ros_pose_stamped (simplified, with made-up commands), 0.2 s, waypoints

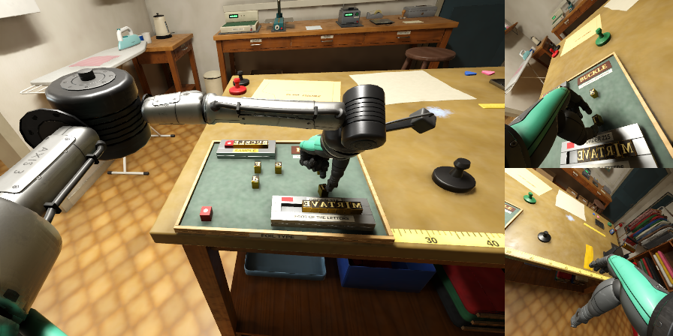R 416 -419 343, 0 0 -100, 100 0 0, 96, tips 15 -12 123, 21 106 124, 4 106 125, -13 107 122, -28 104 102. L 546 82 59, 0 -1 -100, -85 -53 0, 13, tips 15 -27 124, 15 -67 126, 7 -43 74, -10 -40 66, -21 -39 59. Base. Head 26 31. Camera 150 39 400, 68 38 -62, 43 -90 -7
right_pose: {position: {x: 0.4156, y: -0.4188, z: 0.3428}, orientation: {x: -0.707, y: -0.707, z: 0.000, w: 0.000}}
right_gripper: {position: 0.0960}
right_thumb: {thumb_x: 0.0149, thumb_y: -0.0120, thumb_z: 0.1231}
right_index: {index_x: 0.0211, index_y: 0.1056, index_z: 0.1242}
right_middle: {middle_x: 0.0039, middle_y: 0.1063, middle_z: 0.1253}
right_ring: {ring_x: -0.0125, ring_y: 0.1067, ring_z: 0.1216}
right_little: {little_x: -0.0281, little_y: 0.1044, little_z: 0.1022}
left_pose: {position: {x: 0.5460, y: 0.0823, z: 0.0585}, orientation: {x: 0.875, y: -0.484, z: 0.003, w: 0.002}}
left_gripper: {position: 0.0131}
left_thumb: {thumb_x: 0.0148, thumb_y: -0.0268, thumb_z: 0.1242}
left_index: {index_x: 0.0151, index_y: -0.0667, index_z: 0.1258}
left_middle: {middle_x: 0.0066, middle_y: -0.0431, middle_z: 0.0741}
left_ring: {ring_x: -0.0098, ring_y: -0.0404, ring_z: 0.0659}
left_little: {little_x: -0.0212, little_y: -0.0393, little_z: 0.0592}
base: {forward: 0.0000, left: 0.0000, turn_left: 0.000}
head: {pan: 0.452, tilt: 0.536}

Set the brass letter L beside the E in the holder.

right_pose: {position: {x: 0.4152, y: -0.4187, z: 0.3424}, orientation: {x: -0.707, y: -0.707, z: 0.000, w: 0.000}}
left_pose: {position: {x: 0.5455, y: 0.0826, z: 0.0570}, orientation: {x: 0.871, y: -0.491, z: 0.003, w: 0.003}}
left_gripper: {position: 0.0128}
left_thumb: {thumb_x: 0.0149, thumb_y: -0.0267, thumb_z: 0.1242}
left_index: {index_x: 0.0159, index_y: -0.0662, index_z: 0.1258}
left_middle: {middle_x: 0.0066, middle_y: -0.0432, middle_z: 0.0734}
left_ring: {ring_x: -0.0098, ring_y: -0.0411, ring_z: 0.0658}
left_little: {little_x: -0.0213, little_y: -0.0386, little_z: 0.0598}
base: {forward: 0.0000, left: -0.0003, turn_left: -0.001}
